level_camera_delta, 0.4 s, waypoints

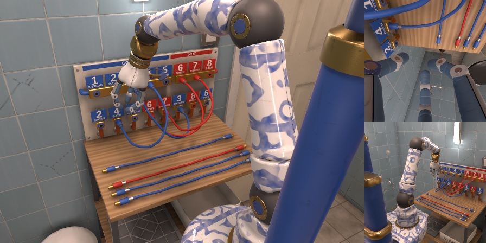R -156 444 767, -32 95 5, -4 4 -100, 28, tips 0 -39 147, 12 6 147, -11 7 146. Base. Camera 675, 2 54 84, 100 -4 0

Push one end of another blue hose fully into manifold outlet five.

R471589444503447501501t500501500i500500500m500500500 B500500500
